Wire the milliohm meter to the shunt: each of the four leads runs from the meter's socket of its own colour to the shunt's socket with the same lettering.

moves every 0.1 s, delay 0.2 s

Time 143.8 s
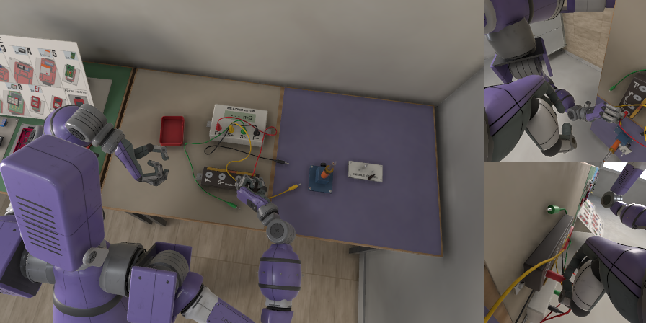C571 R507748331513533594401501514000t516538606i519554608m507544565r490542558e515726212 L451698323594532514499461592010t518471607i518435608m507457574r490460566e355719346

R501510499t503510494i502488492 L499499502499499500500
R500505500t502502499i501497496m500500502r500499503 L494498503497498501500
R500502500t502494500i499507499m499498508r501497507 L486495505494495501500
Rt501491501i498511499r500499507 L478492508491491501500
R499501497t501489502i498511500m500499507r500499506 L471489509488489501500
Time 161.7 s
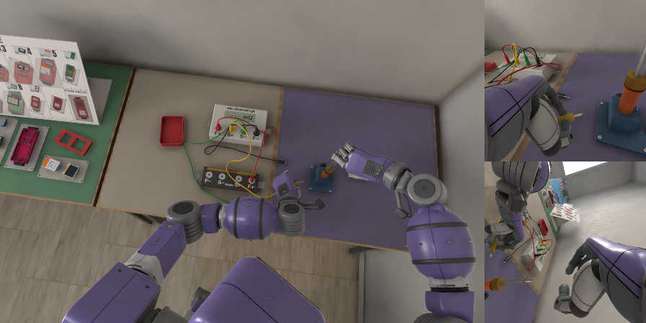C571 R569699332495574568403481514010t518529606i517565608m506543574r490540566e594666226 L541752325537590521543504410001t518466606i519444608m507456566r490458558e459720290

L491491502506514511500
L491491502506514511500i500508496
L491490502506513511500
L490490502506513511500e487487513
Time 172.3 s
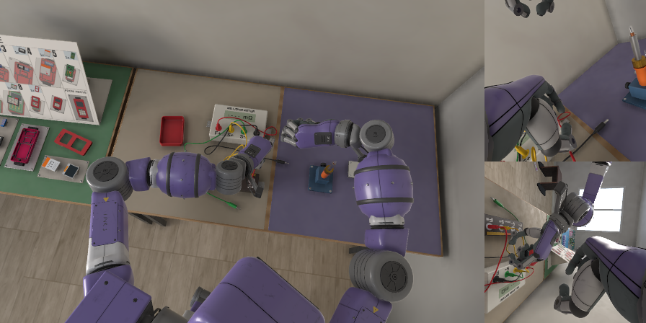C571 R532692350462559571409492458010t518529606i517565608m506543574r490540566e568669256 L517733343523596518454527415010t517471606i518435608m506457574r490459566e418688309

L508520508488488493500e512509499
L507524507488488493500e512512498
L507529506488488494500
L507527506489490494500
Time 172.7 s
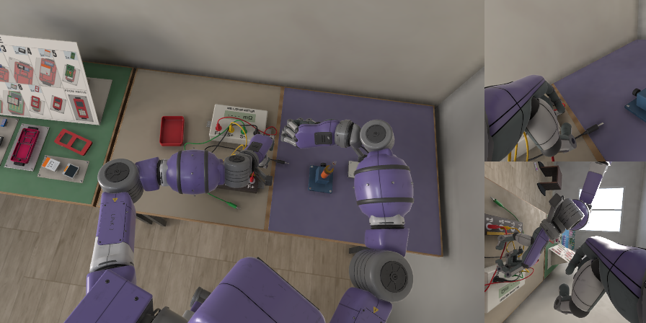C571 R533692350462559571409492458010t518529606i517565608m506543574r490540566e568669256 L521740346531595505473514405010t517471606i518435608m506457574r490459566e424691309

L505522505492492495500
L503515503495495497500
L501508502498497499500
hold
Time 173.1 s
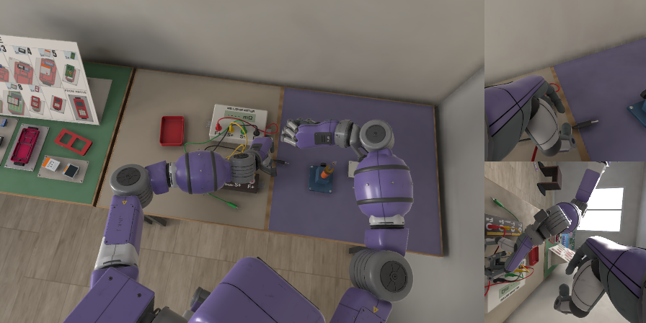C571 R532692350462559571409492458010t518529606i517565608m506543574r490540566e568669256 L524751348538592496488501401010t517471606i518435608m506457574r490459566e429698307

L500500500500500500500
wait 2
L504503500500501500500
L508507500500503500500
L513513499500505500500
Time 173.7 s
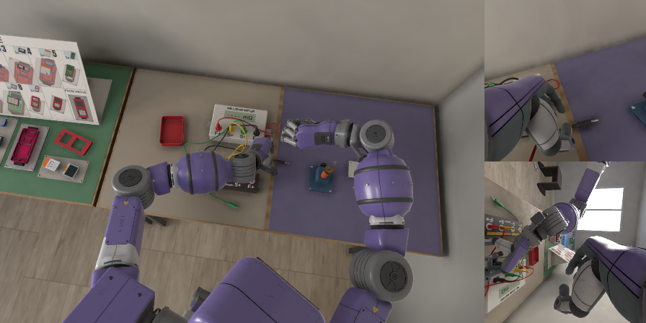C571 R532692350462559571409492458010t518529606i517565608m506543574r490540566e568669256 L524752348538592495488500401010t517471606i518435608m506457574r490459566e429699307

L515517499500506500500
L515518498500506500500
L511517499500504500500e511504499
L505515499
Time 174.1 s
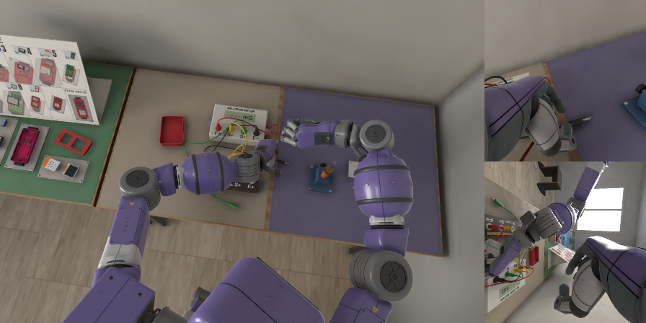C571 R532692350462559571409492458010t518529606i517565608m506543574r490540566e568669256 L529757348538592493482500402010t517471606i518435608m506457574r490459566e434701307

L502512500
L500510500
L500507500
L500504500500501500500
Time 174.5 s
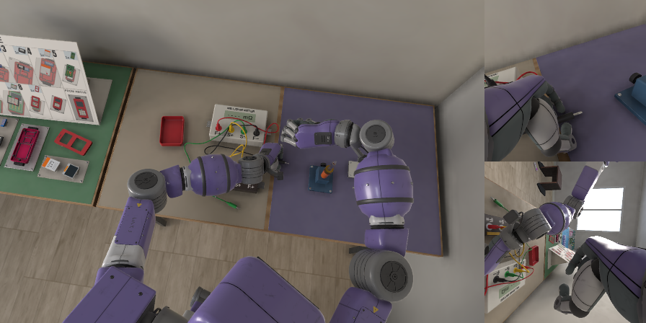C571 R532692350462559571409492458010t518529606i517565608m506543574r490540566e568669256 L532763347538592491478500402010t517471606i518435608m506457574r490459566e438703306

hold
L500504500500500500500
hold
Lt499500501
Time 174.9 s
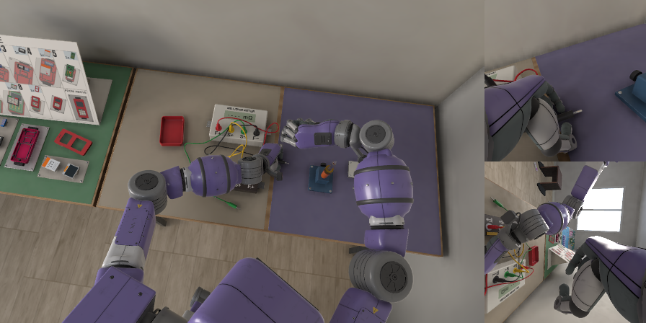C571 R532692349462559571409492458010t518529606i517565608m506543574r490540566e568669256 L532764347538592491478500403010t518471606i518435607m506457574r490459566e438703306

Lt500498501i500503501
L500503500t499495501i500505501
Li500505500
L500503499t500496500i501505500
Li501505500
L499502500t500498500i501505500
Li500505500
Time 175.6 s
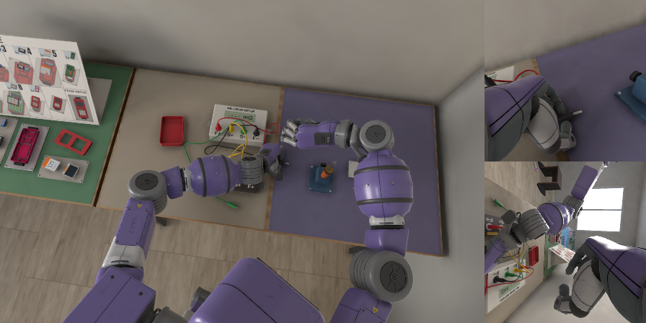C571 R532692349462559571409492458010t518529606i517565608m506543574r490540566e568669256 L532764347538592491478500403005t518468606i518439608m506457574r490459566e438704306

Lt499497500i500503500
L500501500t500500499i500502499
L500499500t500497498i501504497m500500498r500500498
L500495500t500495497i501506496m500500497r500500497
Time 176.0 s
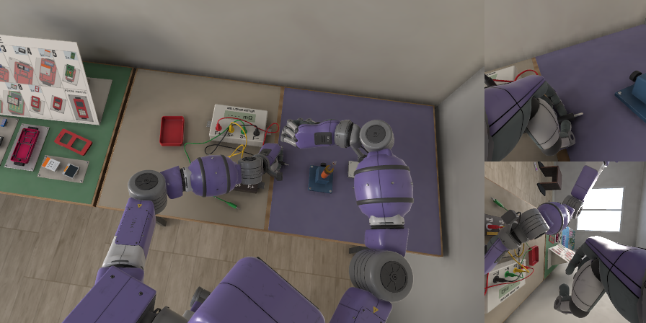C571 R532692349462559571409492458010t518529606i517565608m506543574r490540566e568669256 L532764347538592491478500403002t518466607i519443609m506457574r490459566e438703306

L500484500t500496498i500504498m500500497
L499476500t500499499i500501499m500500497r500500497
L499477500m500500497r500500497
L500481500i500502499m500500497e498489504
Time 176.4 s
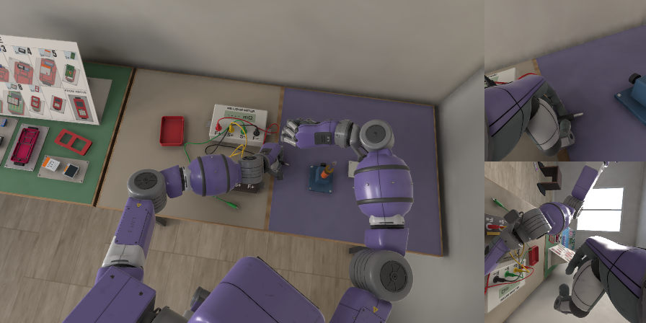C571 R532692350462559571409492458010t518529606i517565608m506543574r490540566e568669256 L532760347538592491478500402001t518466606i519444607m506457571r490459563e436701307

L501489500t500498500i500504499m500500497r500499497e499492503
hold
hold
hold
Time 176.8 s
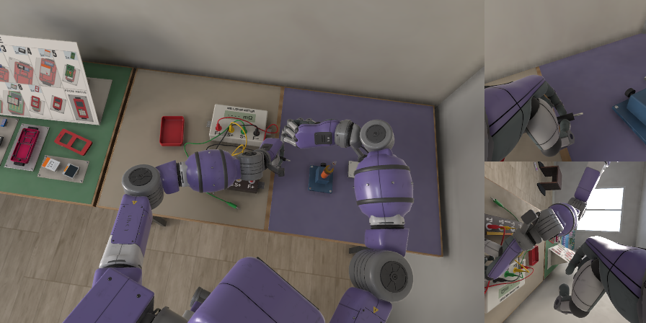C571 R533692350462559571409492458010t518529606i517565608m506543574r490540566e568669256 L532753347538592491478500402001t518466606i518443608m506457567r490459559e436699308

hold
L497495500502501502500t501496498i501504498m500499500
L493490499504503503500t501494497i501506497m500499499
L489483498507505506500t501493496i501507496m500499498r500499499
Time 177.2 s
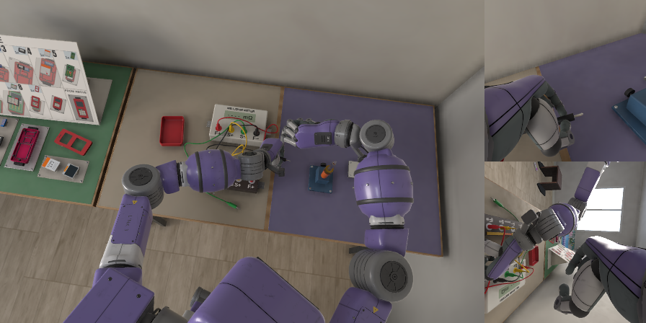C571 R532692350462559571409492458010t518529606i517565608m506543574r490540566e568669256 L532753347537593492477501403001t518466606i519444608m506456567r490458559e435698308

L486479496510507508500t501492496i502508496m500500497r500499498
L484474496511509509500m500499498
L483474495511509510500m500499498r500499498
L483475496512509510500t501491496i501508496e486480504
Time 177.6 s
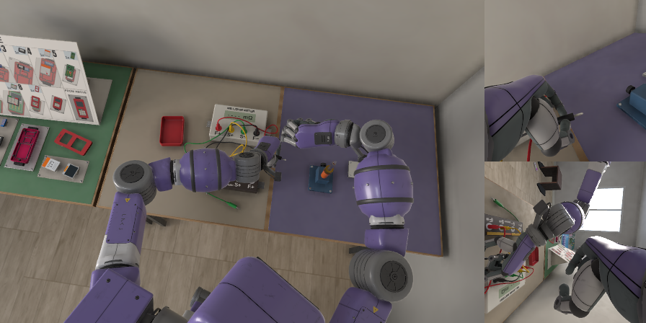C571 R533692350462559571409492458010t518529606i517565608m506543574r490540566e568669256 L526744346527596502467511406001t518466606i520444608m506456564r490457557e430693310

L482477495513510510500t501492496
L482483495512509510500
L482488495512509511500
L482490496512509511500
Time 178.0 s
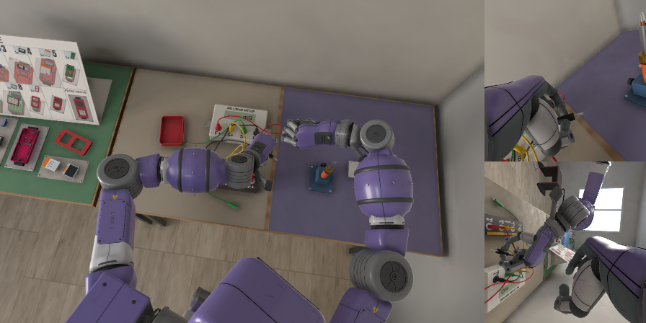C571 R532692349462559571409492458010t518529606i517565608m506543574r490540566e568669256 L517735344514598517453521415001t518466606i520445608m506455563r490457556e423686311

L482493496512509510500
L482494496513509510500
L481495495512509510500
L482495495512509510500
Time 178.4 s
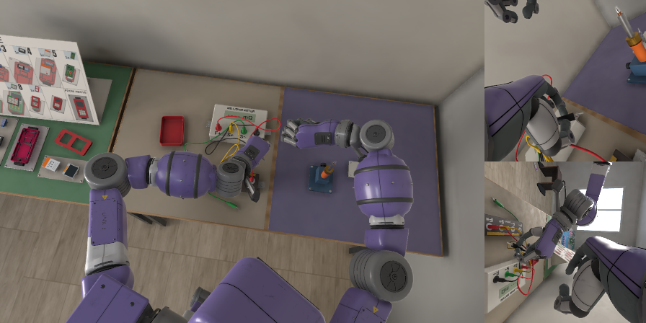C571 R532692350462559571409492458010t518529606i517565608m506543574r490540566e568669256 L509731343502594534438528427001t518466606i520445608m506455563r490457556e417683310

L481496495512510510500e484493496
L482496495512509510500e484493496
L482496495512509510500e484494495
L481497495512509510500e483495494
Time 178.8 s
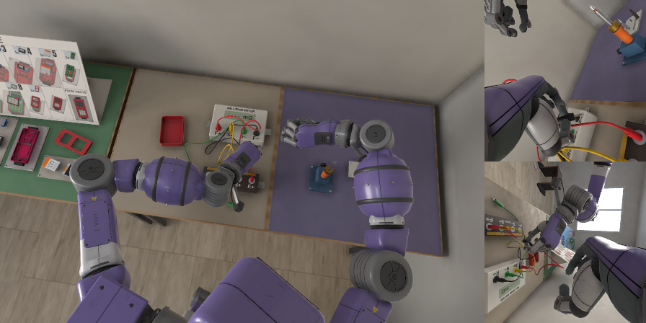C571 R532692350462559571409492458010t518529606i517565608m506543574r490540566e568669256 L501728342495586551424530442001t518466606i520445608m506455563r490457556e410680308

L480498496512509510500
L481499496513509510500
L480501496513509510500
L480506496512509510500
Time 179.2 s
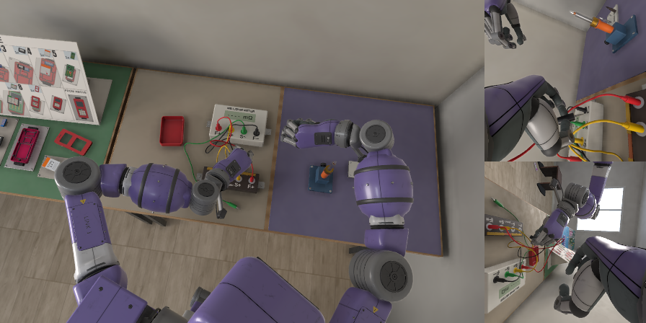C571 R532692350462559571409492458010t518529606i517565608m506543574r490540566e568669256 L492727340491574567413527459001t518466606i520445608m506455563r490457556e402679305

L481510496512509510500
L480513496513509511500
L481514496512509510500
L480516496512509510500
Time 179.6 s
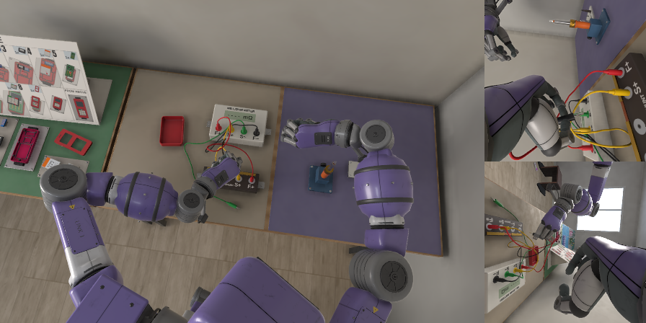C571 R532692350462559571409492458010t518529606i517565608m506543574r490540566e568669256 L485729339490561579406520473001t518466606i520445608m506455563r490457556e396680301

L480517496512509510500
L480520496512509510500e488501490
L482522496511508509500
L487522497509506506500
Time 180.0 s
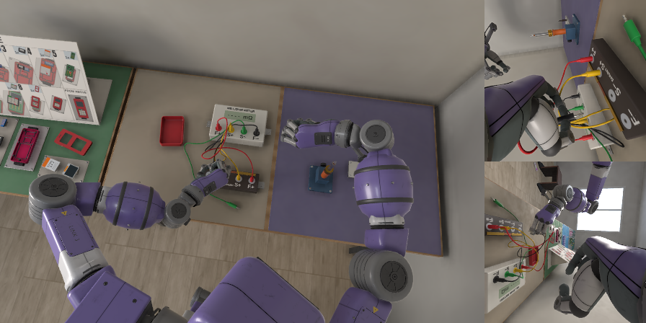C571 R532692350462559571409492458010t518529606i517565608m506543574r490540566e568669256 L477735338494544590401509489001t518466606i520445608m506455563r490457556e389681296

L491521498506504504500t502492496i500507496
L495516500503502503500
L498510500
L500506500
